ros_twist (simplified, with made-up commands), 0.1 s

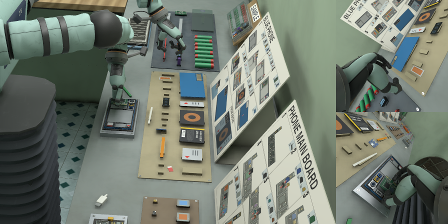R 377 53 28, 1 0 -100, -1 -100 0, 20, tips 14 16 91, 14 61 92, 5 37 53. L 518 308 75, 0 -1 -100, -94 34 0, 19, tips 14 -18 91, 14 -62 91, 5 -37 63. Base. Camera 530 -1356 853, -1 86 -52, 100 4 5

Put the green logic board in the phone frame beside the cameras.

right_twist: {linear: {x: -0.002, y: -0.001, z: -0.026}, angular: {x: 0.07, y: -0.11, z: -0.04}}
right_gripper: {position: 0.005}
right_thumb: {thumb_x: 0.000, thumb_y: 0.000, thumb_z: 0.000}
right_index: {index_x: 0.000, index_y: 0.000, index_z: 0.000}
right_middle: {middle_x: 0.000, middle_y: 0.000, middle_z: 0.000}
left_twist: {linear: {x: 0.000, y: 0.000, z: 0.000}, angular: {x: 0.00, y: 0.00, z: 0.00}}
left_gripper: {position: 0.019}
left_thumb: {thumb_x: 0.000, thumb_y: 0.000, thumb_z: 0.000}
left_index: {index_x: 0.000, index_y: 0.000, index_z: 0.000}
left_middle: {middle_x: 0.000, middle_y: 0.000, middle_z: 0.000}
cmd_vel: {linear: {x: 0.000, y: 0.000}, angular: {z: 0.00}}
